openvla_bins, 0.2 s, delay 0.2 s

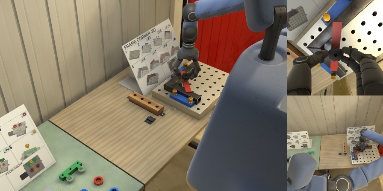R 225 -109 1899, 0 78 63, 99 -6 8, 36, tips 0 -31 177, 15 29 178, -15 28 177. Base. Camera 1238, 0 -78 -63

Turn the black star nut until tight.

128 128 128 128 184 173 37 128 128 128 128 128 128 128 128 128 128 128 128
